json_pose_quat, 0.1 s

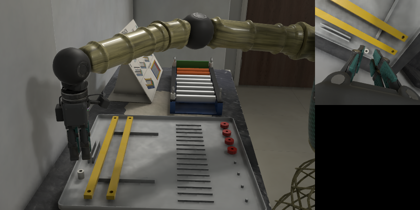R 911 214 855, 0 -1 -100, -12 99 -1, 26. Base. Camera 719 990 1335, -1 -91 -41, -100 1 1
{"arm": {"position": [0.911, 0.214, 0.855], "rotation": [0.001, 0.060, -0.998, 0.006], "gripper": 0.026}, "base": [0.000, 0.000, 0.000]}

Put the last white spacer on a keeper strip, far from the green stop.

{"arm": {"position": [0.913, 0.215, 0.835], "rotation": [-0.005, 0.060, -0.998, 0.005]}}
